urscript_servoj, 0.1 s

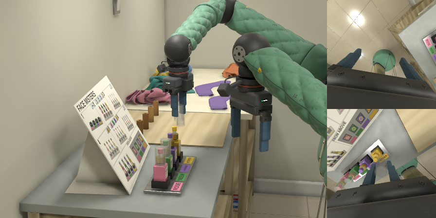R joints 120 23 -105 110 115 -79 108, 635 64 172, 0 -1 -100, -45 -89 1, 31. L joints 110 98 -76 134 113 -116 76, 395 518 236, 0 0 -100, 57 -82 0, 110. Torso joints 492. Camera 371 1767 642, 18 -95 -26, -98 -18 -1
servoj([2.0921, 0.4001, -1.8378, 1.9270, 2.0053, -1.3754, 1.8814]) # right
rq_move(182) # right
servoj([1.9221, 1.7029, -1.3219, 2.3439, 1.9729, -2.0172, 1.3286]) # left
rq_move(0) # left
set_torso([0.492])

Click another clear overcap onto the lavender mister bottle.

servoj([2.0922, 0.3081, -1.8176, 1.8442, 2.0287, -1.3796, 1.8926]) # right
rq_move(204) # right
servoj([1.9227, 1.7023, -1.3211, 2.3437, 1.9744, -2.0176, 1.3295]) # left
